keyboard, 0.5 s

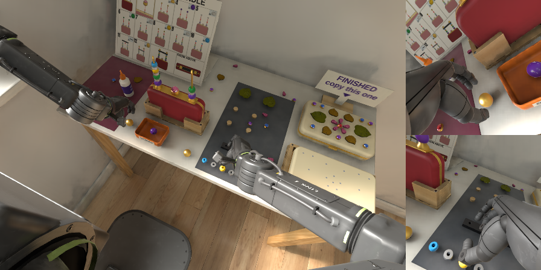R 93 576 273, -38 91 18, 42 0 91, 23, tips 14 15 90, 13 65 91, 5 37 62, -8 34 55, -18 33 50. L -236 603 411, 0 100 -1, -26 -1 -97, 45, tips 13 -11 104, 20 -68 105, 6 -68 105, -8 -34 55, -18 -33 50. Base. Camera 644, 4 87 50, 100 -4 0

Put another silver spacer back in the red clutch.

R> d17 f38 s30
